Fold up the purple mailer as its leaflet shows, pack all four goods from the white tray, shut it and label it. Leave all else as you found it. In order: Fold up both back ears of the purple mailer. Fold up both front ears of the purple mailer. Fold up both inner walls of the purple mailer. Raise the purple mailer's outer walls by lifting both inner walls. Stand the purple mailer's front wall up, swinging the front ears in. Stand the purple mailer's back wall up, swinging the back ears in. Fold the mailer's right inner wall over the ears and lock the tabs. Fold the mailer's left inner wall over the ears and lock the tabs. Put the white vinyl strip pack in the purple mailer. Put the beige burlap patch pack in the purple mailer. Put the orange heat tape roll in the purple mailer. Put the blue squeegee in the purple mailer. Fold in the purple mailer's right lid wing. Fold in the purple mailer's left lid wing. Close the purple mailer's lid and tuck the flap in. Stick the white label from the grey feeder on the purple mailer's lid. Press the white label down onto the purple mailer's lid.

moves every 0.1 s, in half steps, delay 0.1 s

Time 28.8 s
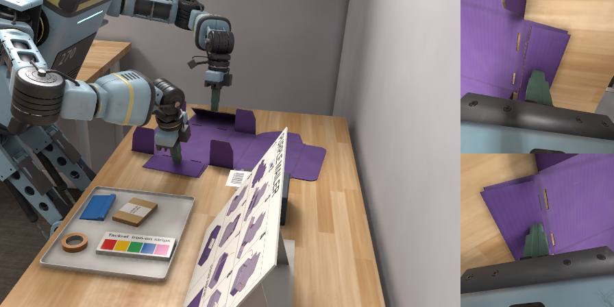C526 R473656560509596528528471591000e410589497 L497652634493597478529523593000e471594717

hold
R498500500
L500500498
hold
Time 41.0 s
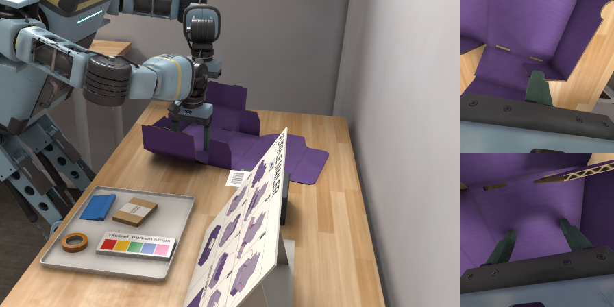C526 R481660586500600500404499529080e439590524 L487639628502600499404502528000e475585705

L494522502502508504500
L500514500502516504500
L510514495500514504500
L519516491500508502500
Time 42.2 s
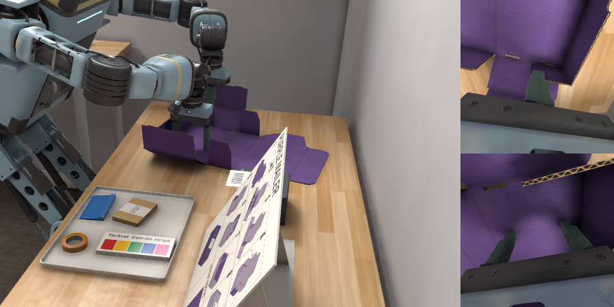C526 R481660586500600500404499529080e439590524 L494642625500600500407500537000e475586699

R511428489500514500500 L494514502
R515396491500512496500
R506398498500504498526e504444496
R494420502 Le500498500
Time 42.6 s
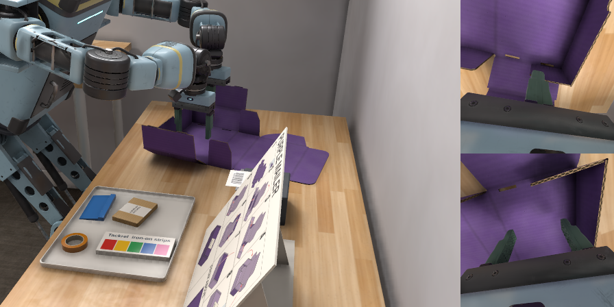C526 R483644584500600500407500536080e439581522 L494642625500600500407500537000e475586700

R480448507
R459476517
R441494524
R445510522
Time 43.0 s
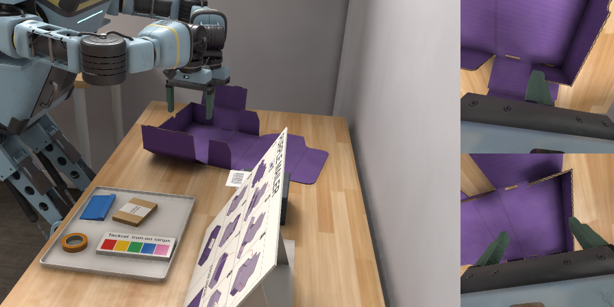C526 R477635587500600500407500536106e438577520 L494642625500600500407500537000e475585700

R465528514
R486558505
R502582500500500500474
R514594495e501544508
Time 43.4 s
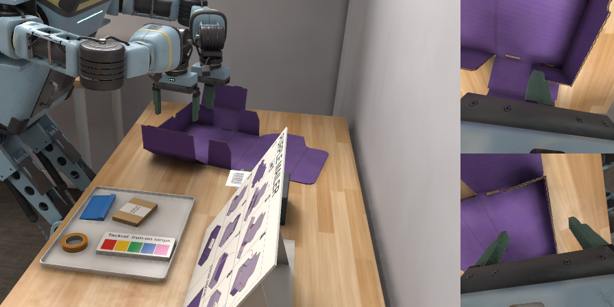C526 R470643589500600500407500536106e437584520 L494642625500600500407500537000e475585700

R518590495e503538512
R514564495
R508538497 L496508502
R506526498 L498480502
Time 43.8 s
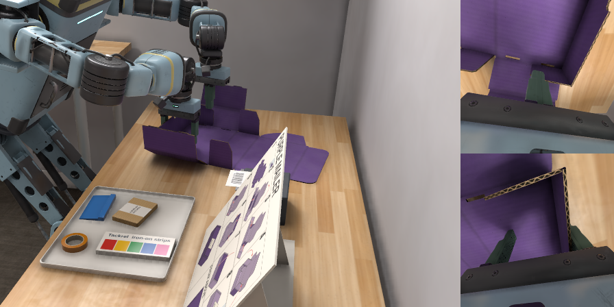C526 R473659589500600500407500536081e437590522 L494643625500600500407500537000e475585700

R502526498 L502450500500500500540
R500524498 L516448493500500500540
R500522498500500504500 L531468488500500502540
R500522498 L555488478500500502540
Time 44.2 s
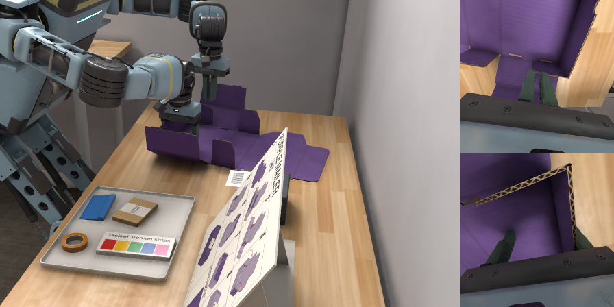C526 R473660589502600500407502536081e437590522 L495634624500600500407500537025e476581698

L574498471500500500540
L588502466500500500540
L590504464500500498540
L582504467500500498529
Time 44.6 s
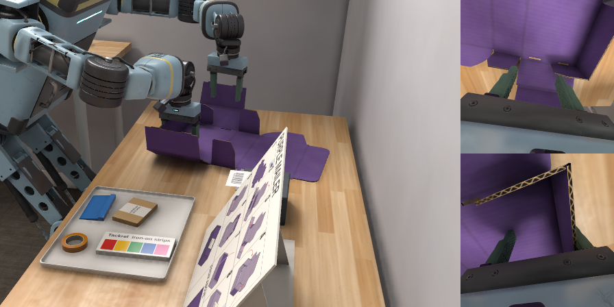C526 R473660589502600500407502536081e437590522 L511633618499600500407499537082e476580684

L572504471
L563504476
L539504485
hold
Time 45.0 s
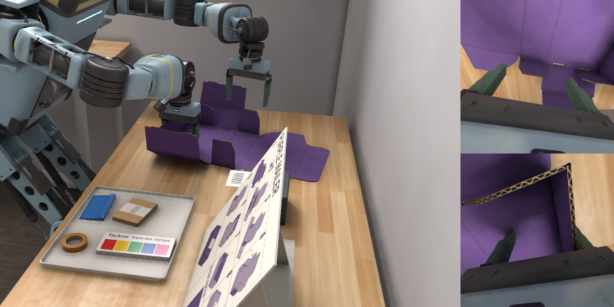C526 R473660589502600499407502536081e438590522 L524633612499600500407499537104e473579669

hold
hold
hold
hold
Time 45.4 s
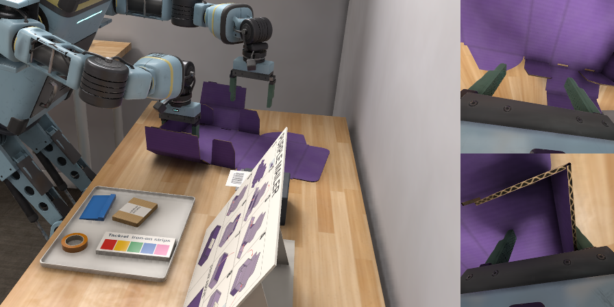C526 R473660589502600499407502536081e437590522 L525633612500600500407500537104e473579669

L506504498
L506506498
hold
hold
hold
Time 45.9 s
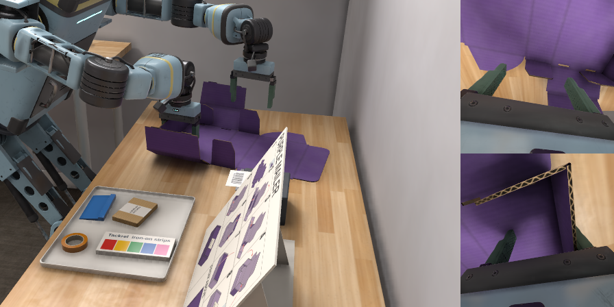C526 R473660589502600499407502536081e437590522 L525633612500600500407500537104e473579668

L498548506502496500500
L495594512502494500500
L487608515
L481586511498498500500
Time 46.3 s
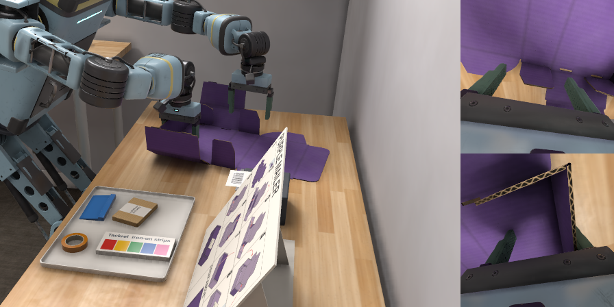C526 R473660589502600500407502536081e437590522 L523648614500600501406500534104e473587671

L477534510
L478480507
L478454507
L473458510
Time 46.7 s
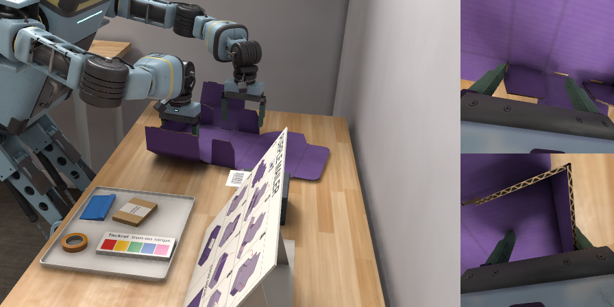C526 R473660589502600500407502536081e437590522 L519648616502600499406502534105e474587680

L463464512
L457470515502500504479
L453478517
L449488517502500506470
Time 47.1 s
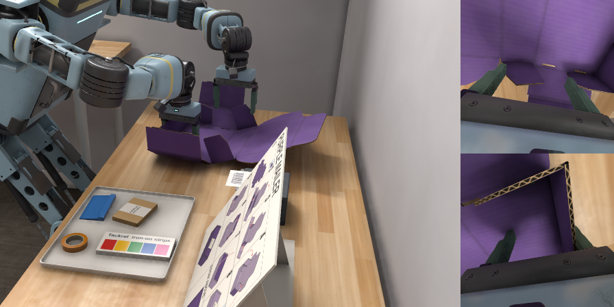C526 R473660589502600500407502536081e437590522 L511640619503600499406503534090e476583688

L447500519
L447512519
L455520517
L465526512
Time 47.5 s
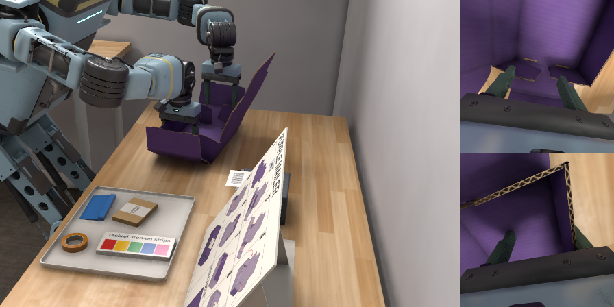C526 R473660589502600500407502536081e437590522 L500640623502600500406502534075e476584696

L480532507
L494536502500500504489
L502534500
L502532500502500506483
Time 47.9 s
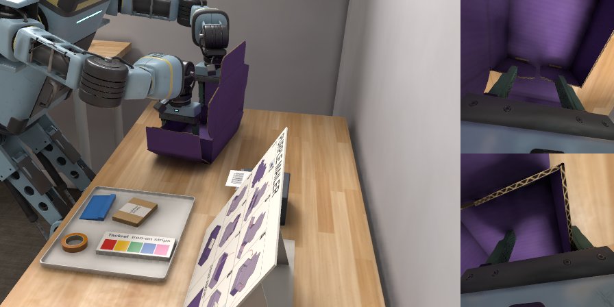C526 R473660589502600500407502536081e437590522 L497642623502600500406502534064e476585698

L504532500
L502532502500500504500
hold
hold
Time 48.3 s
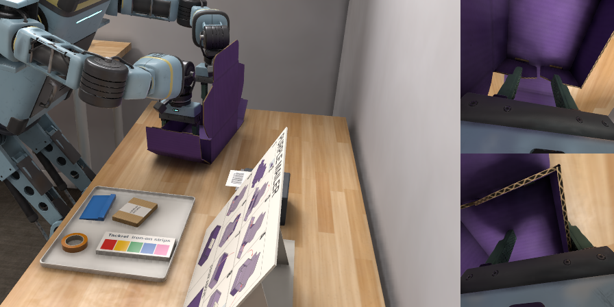C526 R473660589502600500407502536081e437590522 L498642623502600500406502533053e476586697

hold
R498478498500496506516
R494434500500490506500
R496400502502492502500e501446490
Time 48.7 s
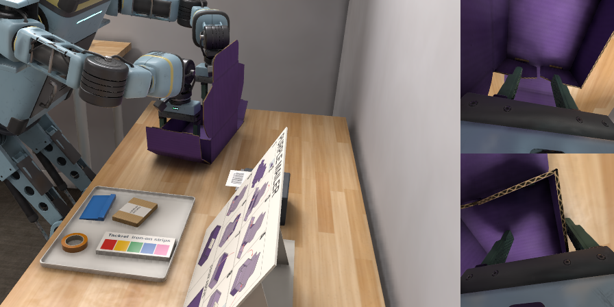C526 R472654589500600500405501532097e438587521 L498642623502600500406502533053e476585697

R496398500e502444494
R498408498500502502500e497450490
R497422492502508502464e493460488
R496444472506526502500e478474471
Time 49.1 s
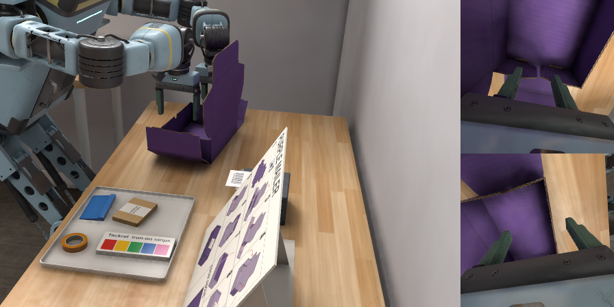C526 R471634588500600501406500534094e437577519 L498642623502600500406502533053e476585697

R495462452510546503500e463486454
R494472432514562505500e444494437
R493474424516572503500e431496432
R491474420516576503500e424496433
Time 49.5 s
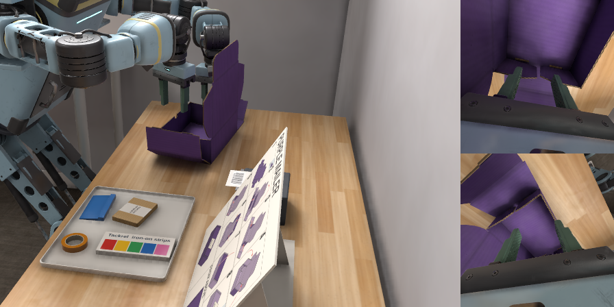C526 R469626575501600510429494570061e426574507 L498642623502600500406502533053e476585697

R491476420518574505500e422498441
R495484416522572507500e412504442
R494494414529570508500e404510446
R496512412537564510500e399518452
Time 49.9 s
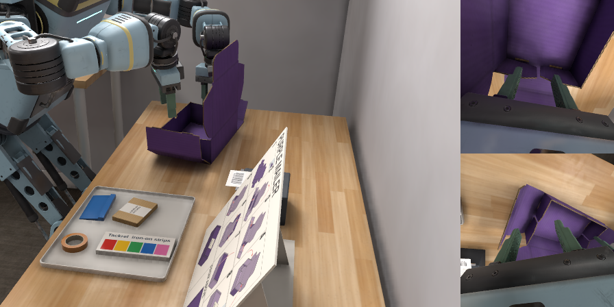C526 R467622558506597525476477594061e407575494 L498642623502600500406502533053e476585697

R498524412545556509500
R500534414547550509500
R503538422547546507500
R504548442540534505500
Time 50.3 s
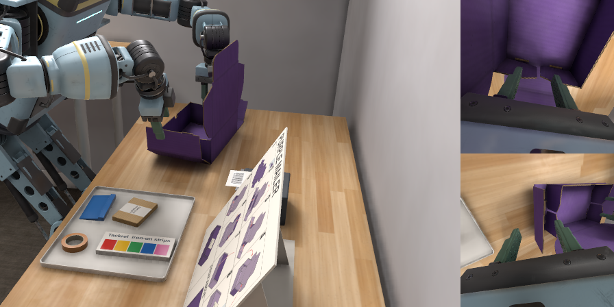C526 R466628540515584552514446583061e386580487 L498642623502600500406502533053e476585697

R506560464532522502500
R507576490526512498500
R508584503520504497500
R506558506512502497500
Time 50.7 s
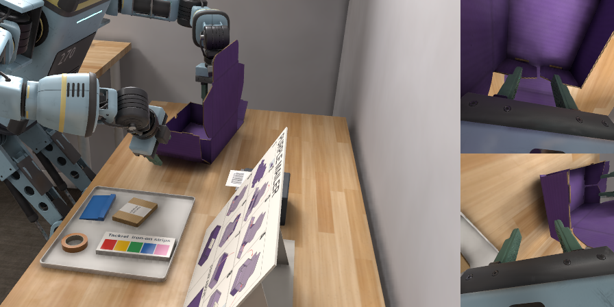C526 R467643536521572566523431568061e382585487 L498642623502600500406502533053e476585697

hold
hold
R502502500
hold
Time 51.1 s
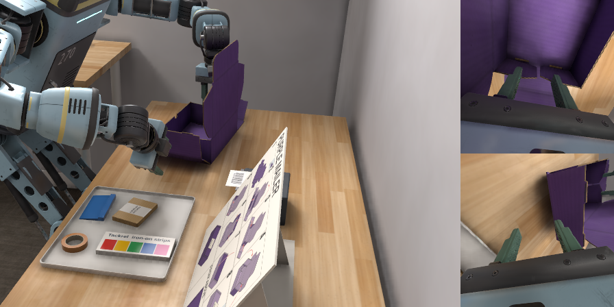C526 R467645536522571567523429567061e382586487 L498642623502600500406502533053e476585697

hold
R506504500
hold
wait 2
R514504537e518500503
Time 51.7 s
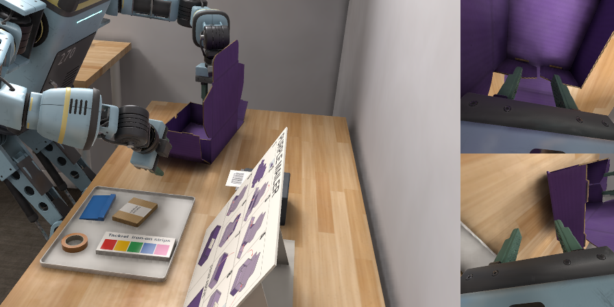C526 R467645536522571567523429567061e382586487 L498642623502600500406502533053e476585697

R525506573e539504508
R530506588
R528506584500500500478
R525496575
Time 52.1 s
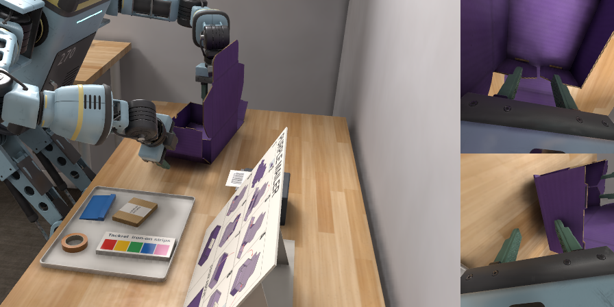C526 R471646550522571567523429567059e391588489 L498642623502600500406502533053e476585697

R522486563
R522480559
R522480555498500500500
R519492541484502499500e539482512
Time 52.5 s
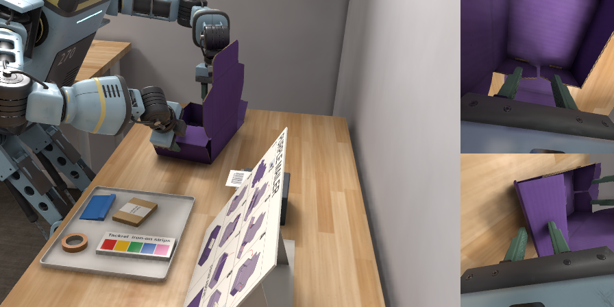C526 R476643564522571567522429567039e399589492 L498642623502600500406502533053e476585697

R516504527470506496500
R511512515459508493500
R510516507453510493500
R510518501451510491500
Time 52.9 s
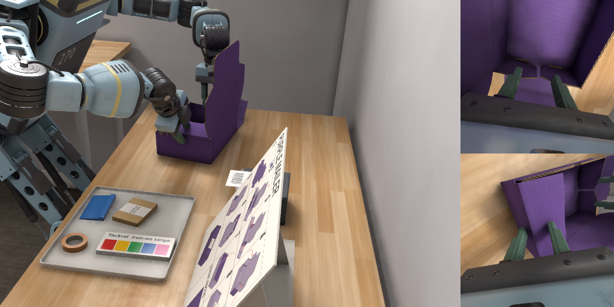C526 R478643569528583548523446581039e407583494 L498642623502600500406502533053e476586697

R512518499451512487497 L502528502
R512518497453512483490 L502518502
R512520499455512483500 L502508502500500504507
R514522499455512481509 L500506502
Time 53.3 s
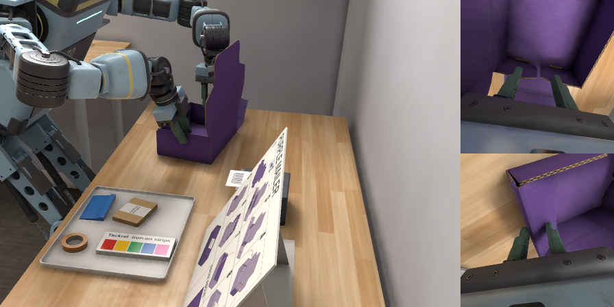C526 R479646569540591514526475593029e417582500 L498642623501600500406501533054e476585697

R510522497457510481500
R505522490465508480500e540508535
R501524482475506484475e521510521
R499524482487504491500
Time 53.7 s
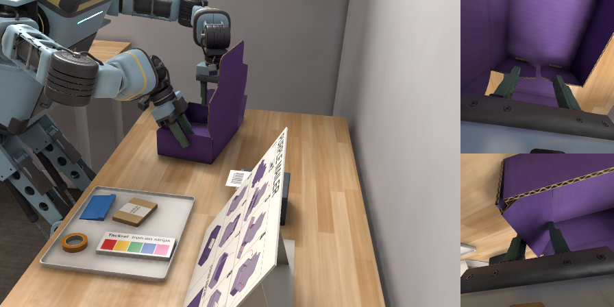C526 R481650569552584486530497595038e426584507 L498641623501600499406501533060e476585698

R497526486 L500512500
R497520490
hold
hold
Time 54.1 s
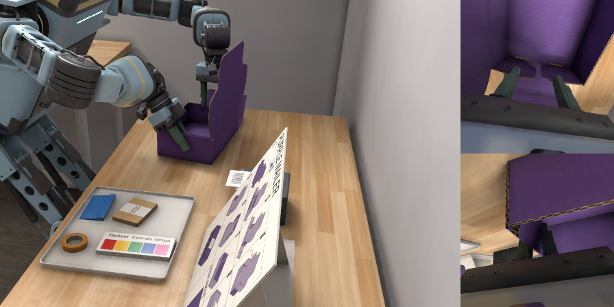C526 R480652567555581482531499595015e425585507 L498641623501600500406501533060e476585698

hold
hold
hold
hold
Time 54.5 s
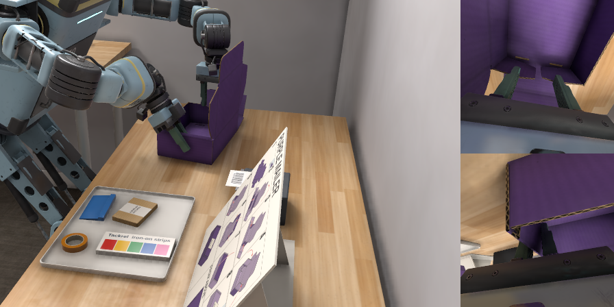C526 R480652567555582482531499595015e425586507 L498641623501600500406501533060e476585698

hold
hold
R500506500
R502502502500500502497
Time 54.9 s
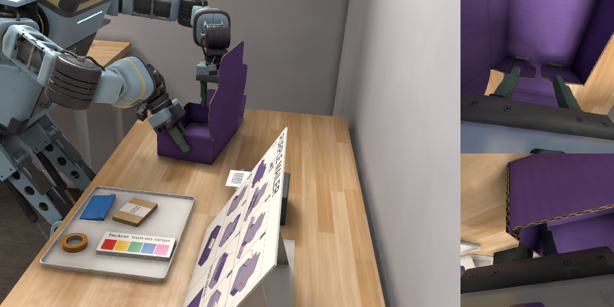C526 R480652567555582482531499595015e425586507 L498641623501600500406501533060e476585698

R502500502
R502500502500500502497
R502500502498500502497
R502504502498500502497
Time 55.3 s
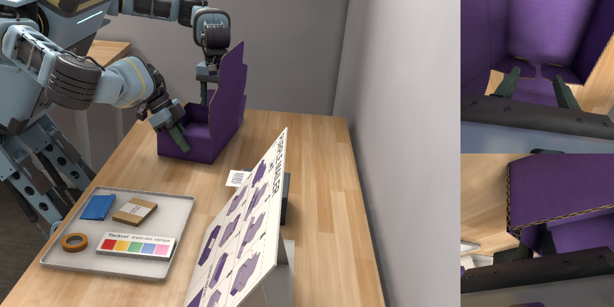C526 R480652567555582482531500595013e425586507 L498641623501600500406501533060e476585698

R502512502500500500497
R502522502
R500532502500502502497
R500538502
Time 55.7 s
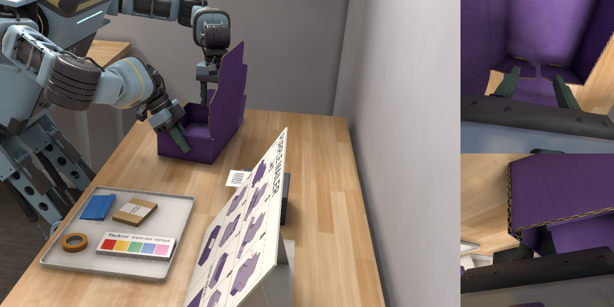C526 R480653566556581482531500595012e425587507 L498641623501600500406501533060e476585698

R500538502
R502540502500500504497
R502540502500500502507
R502540502498500500510
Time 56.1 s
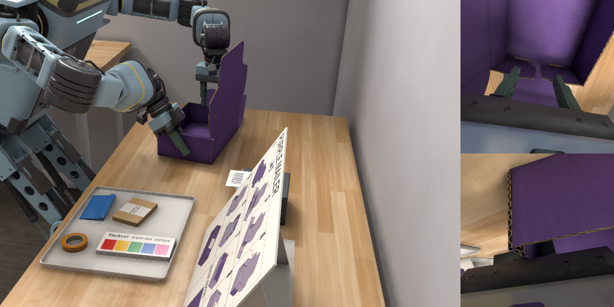C526 R480656566554582483531499595011e425588507 L498641623501600500406501533060e476585697

R504540502
R504538500
R506538500
hold
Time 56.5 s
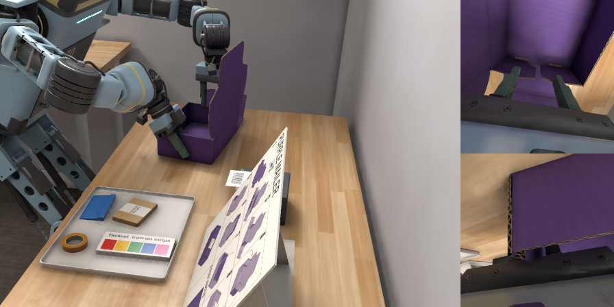C526 R480657567552584484530499595021e425588507 L498641623501600500406501533060e476585697

R506536498496502494497
R506536498
R506536498493504492497
hold
